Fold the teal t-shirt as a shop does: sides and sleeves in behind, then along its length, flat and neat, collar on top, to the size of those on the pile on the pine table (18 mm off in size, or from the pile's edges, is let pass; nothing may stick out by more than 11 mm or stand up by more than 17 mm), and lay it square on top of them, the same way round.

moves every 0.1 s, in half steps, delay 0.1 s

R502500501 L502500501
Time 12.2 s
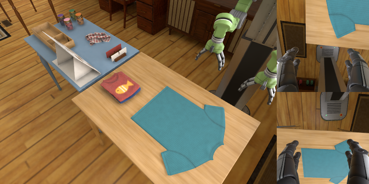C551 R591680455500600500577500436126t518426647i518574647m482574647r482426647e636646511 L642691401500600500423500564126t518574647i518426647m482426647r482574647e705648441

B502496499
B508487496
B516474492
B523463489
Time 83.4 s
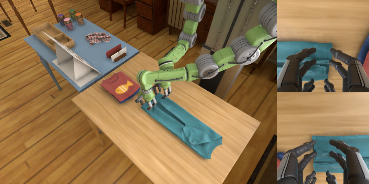C551 R521730435496600496571500430036t518474646i518526647m482526646r482474647e566671501 L497730414504600504429500570035t518526647i518474647m482474647r482526647e571653416

R502516501 L503518499
R502518501 L502516501
R502518501 L504516500
R503514499 L502512501
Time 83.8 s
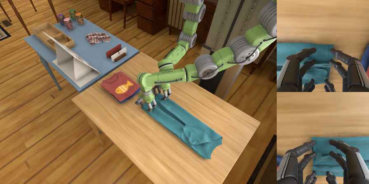C551 R521734435497600496571500430036t518474646i518526647m482526646r482474647e566672501 L498734414504600504429500570035t518526647i518474647m482474647r482526647e570653416

R503510499 L503510499
R503506499
L503502499
hold
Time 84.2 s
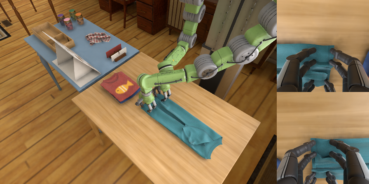C551 R521736434496600496571500430036t518474646i518525647m482526646r482474647e566672501 L498736414504600504429500570035t518526647i518474647m482474647r482526647e570653415

hold
Rt500502500i500497500m500497500r500503500 Lt500497500i500503500m500503500r500497500
Rt500504500i500495500m500495500r500505500 Lt500494500i500505500m500505500r500495500
Rt500504500i500495500r500505500 Li500505500m500505500r500495500
Rt500504500i500495500m500495500r500505500 Lt500494500i500506500m500505500r500495500
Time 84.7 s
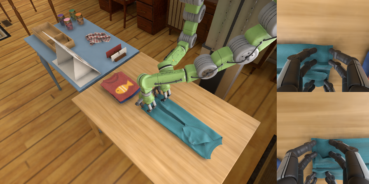C551 R521736434496600496571500430030t518476646i518522647m482523647r482477647e566672501 L497736414504600504429500570028t518522647i518477647m482477647r482523647e569653415

Rt500504500i500494500m500495500r500505500 Lt500494500i500506500m500505500r500495500
Rt500504500i500494500m500495500r500505500 Lt500494500i500506500m500505500r500495500
Rt500504500i500494500m500495500r500505500 Lt500494500i500506500m500505500r500495500
Rt500504500i500494500m500495500r500505500 Lt500494500i500506500m500506500r500495500
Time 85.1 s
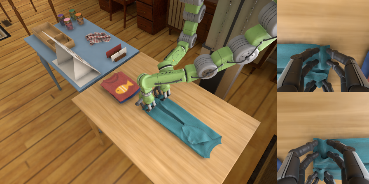C551 R521736434496600496571500430018t518482646i518516647m482517647r482482647e566672501 L497736414504600504429500570014t518514647i518484647m482482647r482517647e569653415

Rt500504500i500494500m500495500r500505500 Lt500494500i500506500m500506500r500495500
Rt500504501i500494500m500495500r500506500 Lt500494500i500506500m500506500r500494500
Rt500504501i500494500m500494500r500506500 Lt500494500i500507500m500506500r500494500
Rt500505500i500493500m500494500r500506500 Lt500494499i500507499m500506499r500494499
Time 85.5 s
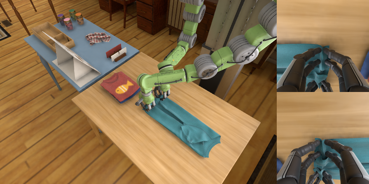C551 R521736434496600496571500430009t518486647i518511647m482513647r482486647e566672501 L498736414504600504429500570003t518508647i518489648m482487647r482512647e569653415

Rt500507499i500493499m500493499r500507499 Lt500493499i500508498m500507499r500493499
Rt500507499i500492499m500493499r500508499 Lt500497499i500504498m500507499r500493499
Rt500507499i500496498m500492499r500508499 Lm500503499
Rt500502499m500492499r500503499 Lr500495499
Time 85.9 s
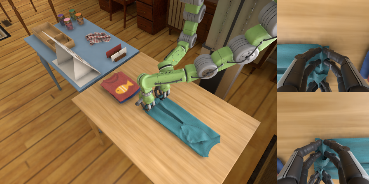C551 R521736434496600496571500430003t518490648i518509649m482509648r482489648e566672501 L497736414504600504429500570002t518507648i518489648m482489648r482509648e569653415

Rt500508496i500487494m500489495r500511495 Lt500486493i500519491m500519491r500483491
Rt500518491i500472486m500475486r500527486 Lt500476487i500533481m500533481r500469481
Rt500527484i500460474m500464474r500539475 Lt500469480i500542471m500542471r500461471
Rt500530482i500458470m500461471r500542471 Lm500541472
Lr500462473
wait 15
R497490505 L498488503501500503500
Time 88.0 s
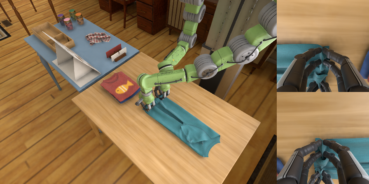C551 R521736434496600496571500430000t518491647i518507647m482507647r482490647e566672501 L497736414504600504429500570000t518506647i518490647m482490647r482507647e569653415

R490476508501500503500 L491474506
R485472509500500504500 L485468509500500504500
R484472511 L482470510500500504500
R483472513501500503500 L484472511501500506500
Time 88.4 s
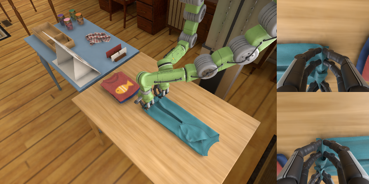C551 R519731436495600496571501430000t518491647i518507647m482507647r482491647e567671501 L495731415502600504429498570000t518506647i518490647m482490647r482507647e569652416

R479472510500500504500 L481470512501500506500
R479472510500500504500 L479472510501500506500
R478472512500500504500 L476472511500500507500
R475472513500500504500 L477472514500500507500
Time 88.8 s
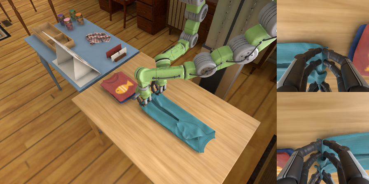C551 R514725438492600495571502430000t518491647i518507647m482507647r482491647e568671500 L490725418498600504429495570000t518506647i518490647m482490647r482507647e568650417

R474470514500500504500 L474468514500500507500
R474468514501500506500 L474468514500500507500
R474470514501500506500 L474468514500500507500
R473470513500500504500 L474468514502500508500
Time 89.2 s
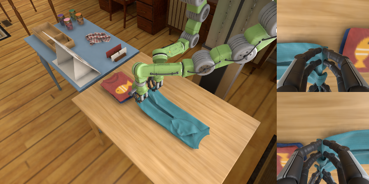C551 R508720441490599495571504430000t518491647i518507647m482507647r482491647e568670499 L485720420493600504429492570000t518506647i518490647m482490647r482507647e566648418

R471468515498502506500 L471468515502500508500
R471468515500502507500 L471468515500500507500
R471470515501500506500 L471468515500500507500
R470468517500500504500 L473468516502500508500
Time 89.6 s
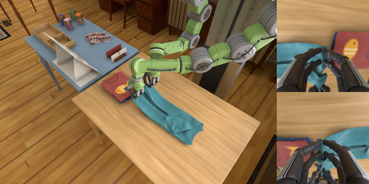C551 R501713444485599494570506429000t518491647i518507647m482507647r482491647e567669496 L477712424487599505430487570000t518506647i518490647m482490647r482507647e562643420

R470468517500500504500 L471468515502500508500
R471468515500500507500 L471468515501500510500
R471470515 L471468515501500510500
R474472514500502504500 L474470514500502507500
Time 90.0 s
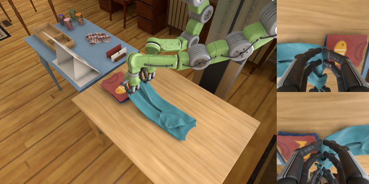C551 R495707447482598493570508429000t518491647i518507647m482507647r482491647e566668494 L471707427482598506430483570000t518506647i518490647m482490647r482507647e560641421

R473470513498502506500 L474470514500502507500
R474472514500500507500 L474472514500500507500
R474472514501500506500 L474470514502500508500
R478474517 L480472516502500508500
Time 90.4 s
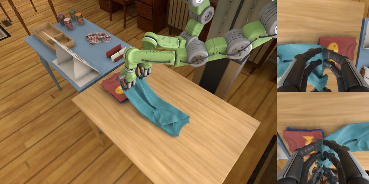C551 R488700451478597493569510429000t518491647i518507647m482507647r482491647e563667491 L464700430477597506432479570000t518506647i518490647m482491647r482508647e556635422

R482474517500502504500 L484474518500502507500
R487476517 L485476516500502507500
R487478517500500504500 L487476517501500506500
R488480516500500504500 L488480516501500506500r500461472
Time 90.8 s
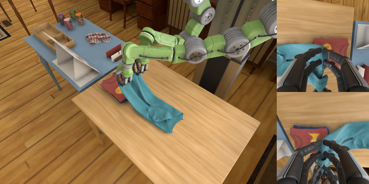C551 R483695455476597493569511428000t518491647i518507647m482507647r482491647e562666490 L459695434472596507434475571000t518506647i518490647m482491647r482508647e554633424

R488480516500500504500e497490498 L489480514e495494504
R489482514e498494499 L491482514500500504500e493492507
R491484511501500503500e495494497 L492484512500500504500e497494505
L497490505
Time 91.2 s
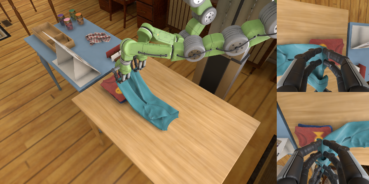C551 R481692457474596492569513428000t518491647i518507647m482507647r482491647e561665490 L457692437470595507434474571000t518506647i518490647m482491647r482508647e553631425

L502496501
hold
R502498501
hold
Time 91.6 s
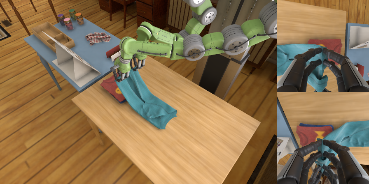C551 R480691458474596493569513428000t518491647i518507647m482507647r482491647e561664489 L456691437469595507435473571000t518506647i518490647m482491647r482508647e553631426

hold
hold
L506498499
hold
hold
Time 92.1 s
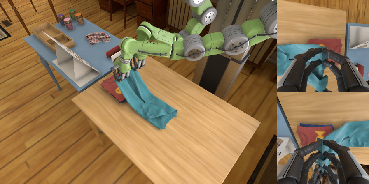C551 R480691458474596492569513428000t518491647i518507647m482507647r482491647e561664489 L456691437469595507435473571000t518506647i518490647m482491647r482508647e553631426

hold
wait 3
R510496495 L510496495
R517496487 L517494487501500498500
R521496482501500498500 L522492481502500497500
